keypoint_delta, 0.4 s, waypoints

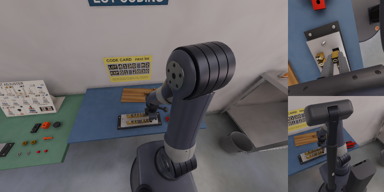R 52 633 320, 2 100 0, 10 -1 -99, 15. Base. Head -6 50. Camera 713, 0 77 64, 100 0 0

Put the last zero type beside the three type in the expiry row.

R498525500505499485502499515 B500500500
